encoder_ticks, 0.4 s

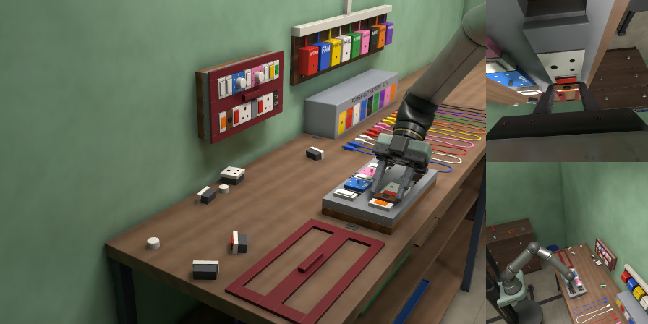R joints 5 42 -24 100 56 77 32, 531 -56 63, 0 69 -73, -100 1 0, 44. Torso joints 434. Base. Camera 199 909 546, 55 -74 -39, -81 -59 -1
2109,2524,1774,3187,2680,2925,2413,44,434,0,0,2048

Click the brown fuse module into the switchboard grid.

2103,2548,1767,3185,2694,2917,2397,34,432,0,0,2048
